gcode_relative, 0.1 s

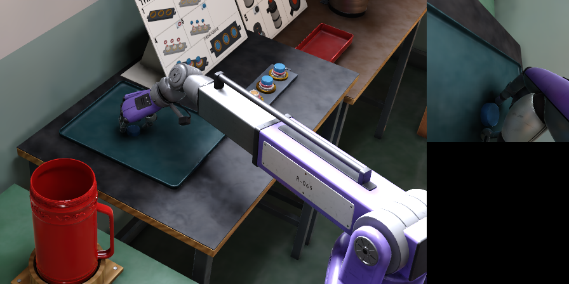R 696 -420 21, 21 -37 -91, 84 54 -3, 23, tips 15 18 122, 15 77 123, 6 36 87, -8 32 78, -18 32 70. Base. Camera 246 951 1200, 13 -76 -64, -96 -25 10

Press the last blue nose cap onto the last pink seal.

G91 G1 X0.6 Y-0.3 Z-0.9 A0.0 B0.0 C0.0 S20.3
M100 (thumb) 1.0 3.5 0.0
M100 (index) 0.2 -4.5 0.0
